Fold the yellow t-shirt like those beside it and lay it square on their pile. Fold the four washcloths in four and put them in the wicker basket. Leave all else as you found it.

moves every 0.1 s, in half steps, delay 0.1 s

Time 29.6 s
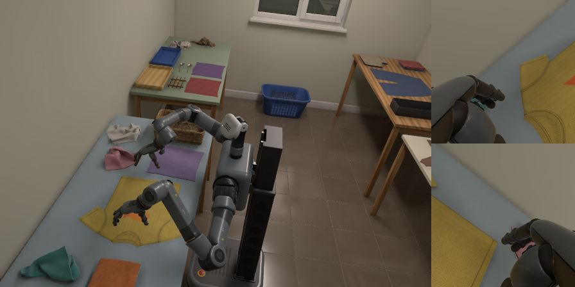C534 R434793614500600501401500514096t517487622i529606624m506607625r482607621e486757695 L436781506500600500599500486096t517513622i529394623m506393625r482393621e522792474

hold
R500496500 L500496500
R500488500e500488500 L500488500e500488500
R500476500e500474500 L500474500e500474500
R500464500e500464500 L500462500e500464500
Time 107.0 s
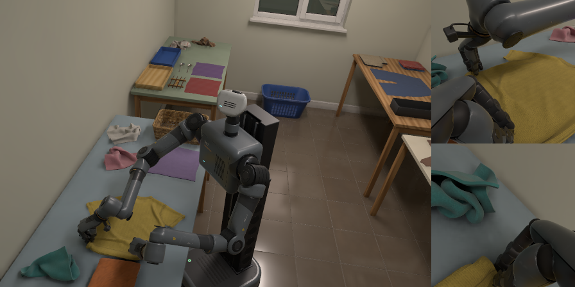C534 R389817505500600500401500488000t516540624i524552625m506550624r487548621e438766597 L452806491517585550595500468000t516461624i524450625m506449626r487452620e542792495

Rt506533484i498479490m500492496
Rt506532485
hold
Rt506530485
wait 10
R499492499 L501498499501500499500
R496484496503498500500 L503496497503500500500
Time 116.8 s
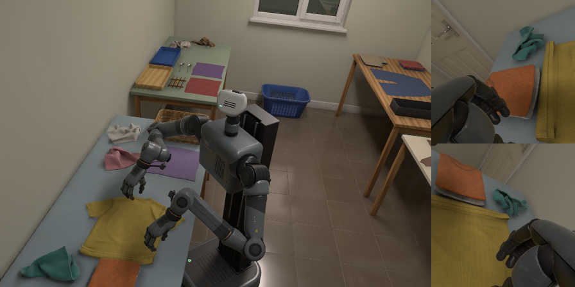C534 R432785549500600500435500424036t517520624i526573624m506573625r485573621e442766655 L465785484499600500582501557037t517480624i526427625m506427624r485426621e562784482

B500500484
B500500477
R500500503 B500500471
L499500501 B500500466
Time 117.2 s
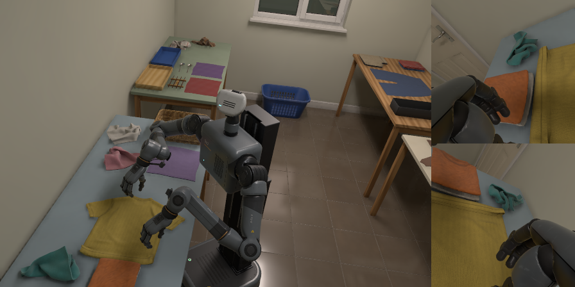C534 R430785556500600500431500428036t517520624i526573624m506573625r485573621e446766661 L459785489499600500585501552037t517480624i526427625m506427624r485426621e555784481

R499500501 B500500460
B500500455
L499498501 B500500450
B500500445
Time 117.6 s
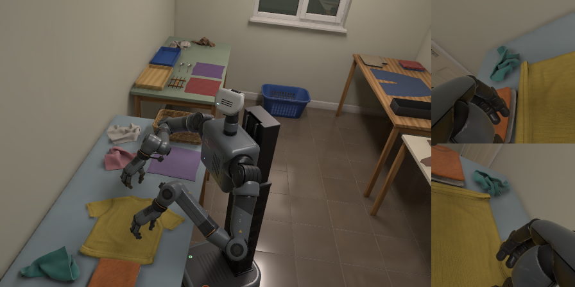C534 R427785572500600500422500438036t517520624i526573624m506573625r485573621e456766673 L446785501499600500591501541037t517480624i526427625m506427624r485426621e541784481

B500500439
R501500501 B500500435
B500500431
R500498503 B500500428
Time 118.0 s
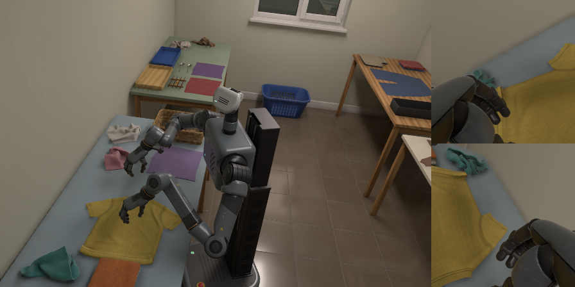C534 R426785595500600500411500454036t517520624i526573624m506573625r485573621e474766689 L432785522499600500597501522037t517480624i526427625m506427624r485426621e520784484

L501500501500502500500 B500500424
B500500421
B500500418
Re501508496 B500500416
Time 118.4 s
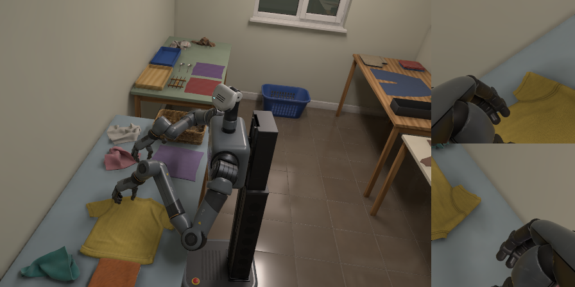C534 R430785622500600500403500475036t517520624i526573624m506573625r485573621e499766703 L419785550500600501600500498037t517480624i526427625m506427624r485426621e497784492

B500500415
L500500500 B500500413
B500500413
B500500412
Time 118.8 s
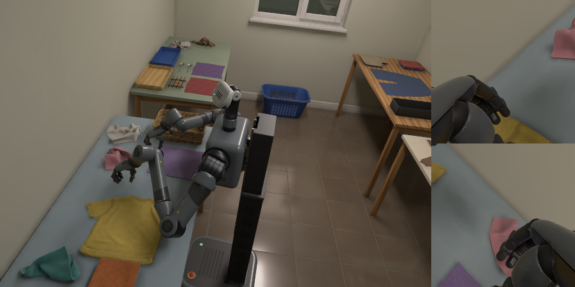C534 R442785651500600500400500501036t517520624i526573624m506573625r485573621e530767710 L413785583500600501596500473037t517480624i526427625m506427624r485426621e474784508

B500500413
B500500413
B500500414
B500500417
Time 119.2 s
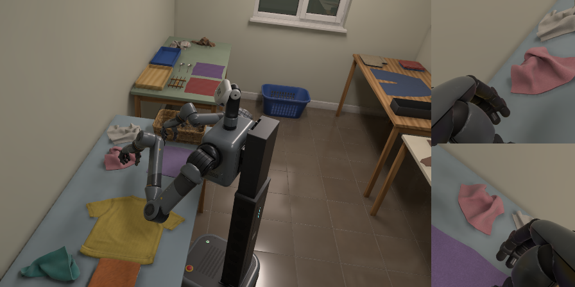C534 R462785675500600500404500526036t517520624i526573624m506573625r485573621e561767710 L416785617500600501586500450037t517480624i526427625m506427624r485426621e455784529

B500500419
B500500421
B500500424
B500500428
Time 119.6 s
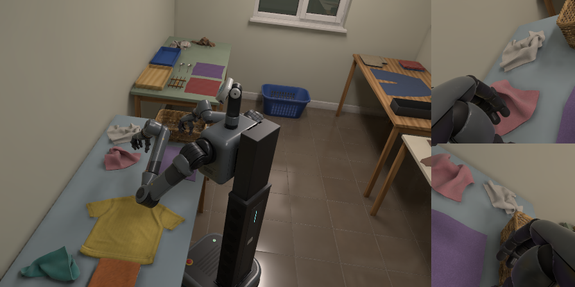C534 R484785692500600500412500548036t517520624i526573624m506573625r485573621e589767703 L427785647500600501572500431037t517480624i526427625m506427624r485426621e444784552

B500500432
B500500436
B500500441
R499500499 B500500445
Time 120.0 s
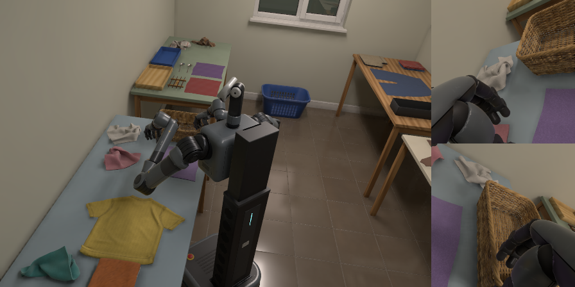C534 R505785702500600500423500564036t517520624i526573624m506573625r485573621e610767692 L440785668500600501557500418037t517480624i526427625m506427624r485426621e439784572

B500500450
B500500456
Re502492504 L499500499 B500500462
R499500499 B500500468
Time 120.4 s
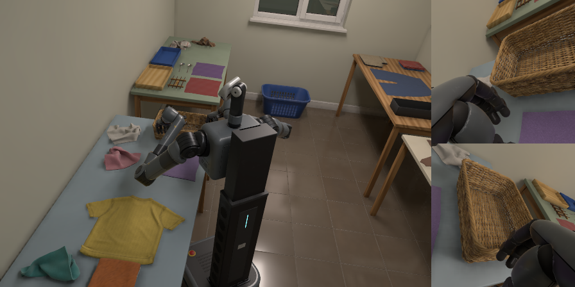C534 R521785706500600500433500574036t517520624i526573624m506573625r485573621e624766683 L452785682500600501546500411037t517480624i526427625m506427624r485426621e437784586

B500500474
B500500480
L499500499500498500500 B500500486
R499500499 B500500493
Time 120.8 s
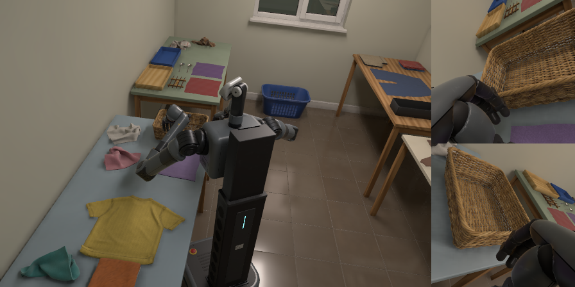C534 R528785708500600500438500578036t517520624i526573624m506573625r485573621e630766678 L458785688500600501540500409037t517480624i526427625m506427624r485426621e437784593

hold
hold
B500500500
B495500500
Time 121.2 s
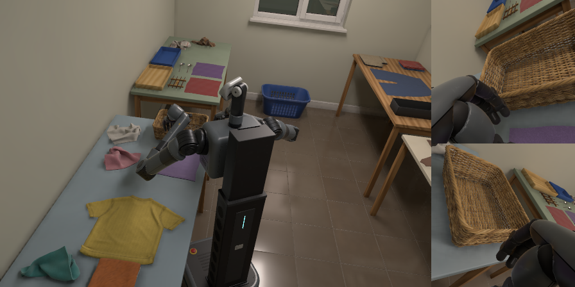C534 R528785707500600500438500578036t517520624i526573624m506573625r485573621e630766678 L458785688500600501540500409037t517480624i526427625m506427624r485426621e437784594

B486500500
B475500500
B465500500
B456500500
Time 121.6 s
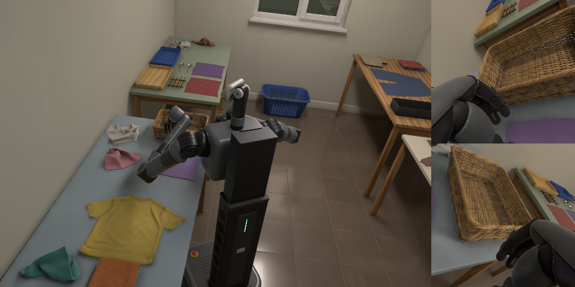C534 R532785699500600500438500578036t517520624i526573624m506573625r485573621e634766669 L462785679500600500540500408037t517480624i526427625m506427624r485426621e441784585

B448500501
B441500501
B436500500
B433500500
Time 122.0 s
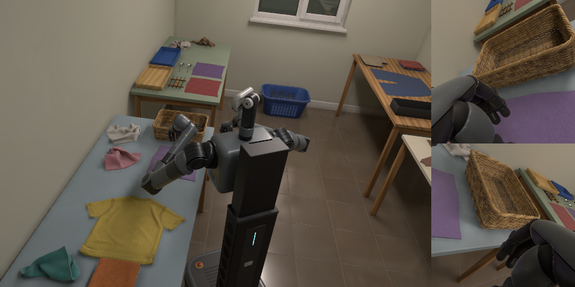C534 R542785676500600500438500578036t517520624i526573624m506573625r485573621e643766646 L471785657500600500540500409037t517480624i526427625m506427624r485426621e451784562

B432500500
B432500501
B435500501
B439500501
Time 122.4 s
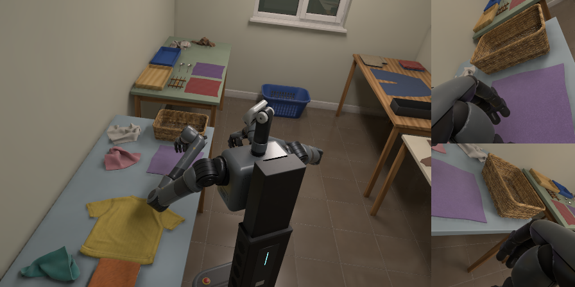C534 R553785649500600501438500578036t517520624i526573624m506573625r485573621e655766620 L483785630500600501541501409037t517480624i526427625m506427624r485426621e462784536

B446500500
B453500500
B461500500
B471500500
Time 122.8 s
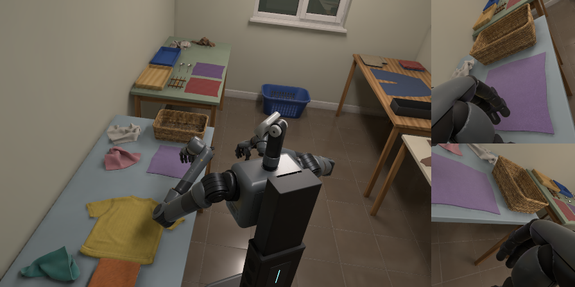C534 R561785630500600501438499578036t517520624i526573624m506573625r485573621e663766601 L491785610500600501541501409037t517480624i526427625m506427624r485426621e471784516

B482500500
hold
B499500505
B501500514
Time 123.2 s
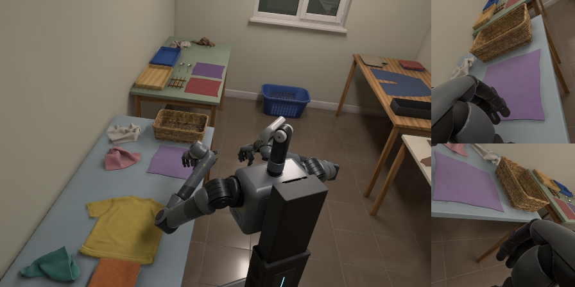C534 R563785626500600501437499578036t517520624i526573624m506573625r485573621e665766597 L493785606500600501541501409037t517480624i526427625m506427624r485426621e473784512

B500500525
R498498496 L498498496 B500500535
B500500543
L499500499 B500500551
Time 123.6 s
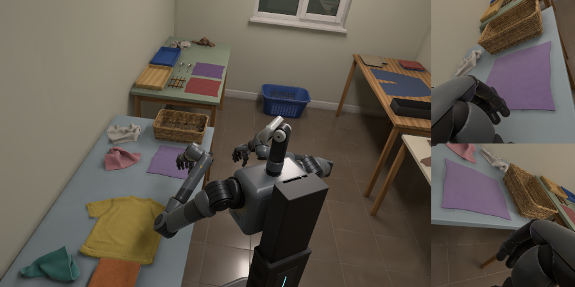C534 R552785623500600501430499572036t517520624i526573624m506573625r485573621e656766604 L484785597500600501549501413037t517480624i526427625m506427624r485426621e473784502

B500500558
R497500500 L499500499 B500500565
B500500571
B500500576
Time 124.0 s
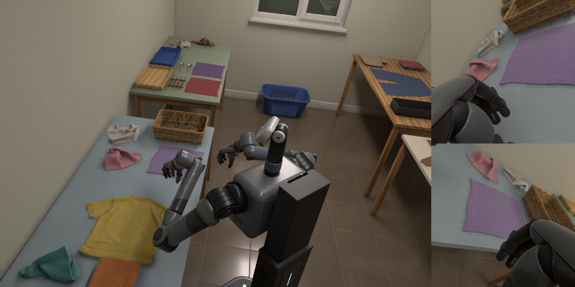C534 R530785616500600500418500557036t517520624i526573624m506573625r485573621e636766617 L468785577500600501565500424037t517480624i526427625m506427624r485426621e476784481

B500500579
B500500582
L501500499 B500500583
B500500583
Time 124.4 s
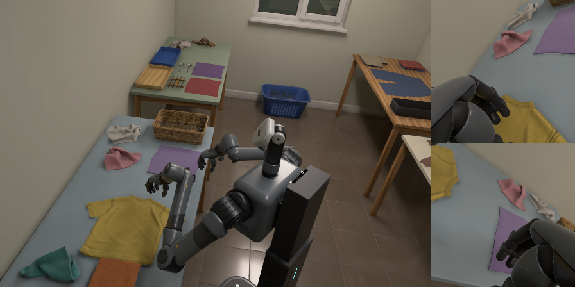C534 R506785601500600500407500536036t517520624i526573624m506573625r485573621e608766627 L455785549500600501581500441037t517480624i526427625m506427624r485426621e485784457

B500500582
B500500579
B500500575
B500500569
